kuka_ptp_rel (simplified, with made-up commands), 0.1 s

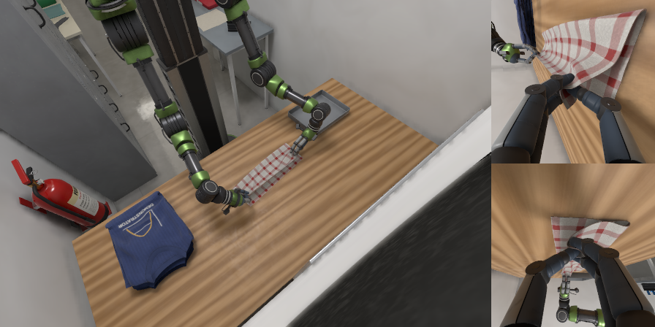R joints 8 20 64 52 -62 150, 615 -143 56, -14 56 -82, -95 -30 -5, 0, tips 0 1 142, 12 4 147, -12 1 148. L joints 16 19 64 19 -87 -102, 571 200 54, 8 -86 -50, -4 50 -86, 0, tips 0 -1 141, 12 -6 148, -12 -4 147. Torso joints 707. Base. Camera 1013 -329 1049, -46 25 -85, 58 81 -8

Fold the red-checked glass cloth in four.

R: PTP_REL {A1 0.32, A2 -0.56, A3 1.35, A4 0.41, A5 -0.98, A6 0.40}
L: PTP_REL {A1 0.02, A2 -0.67, A3 1.59, A4 -0.01, A5 -0.88, A6 0.29}
L: GRIP(0.4)
